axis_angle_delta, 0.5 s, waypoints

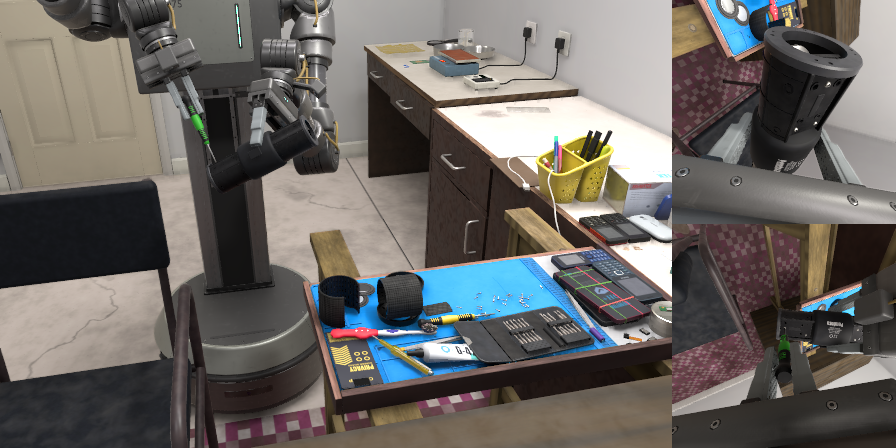R 497 -32 296, 43 32 -84, -11 95 30, 16. L 571 99 233, 72 -24 -65, 50 -47 73, 69. Camera 1620 47 611, -88 15 -46, 18 98 -3

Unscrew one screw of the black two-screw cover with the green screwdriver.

right position: 0.1 -0.2 -0.1; rotation: -0.46 -0.32 0.83 67.2; gripper: 0.0
left position: -0.1 -0.1 0.2; rotation: -0.96 0.07 -0.27 1.0; gripper: 5.0
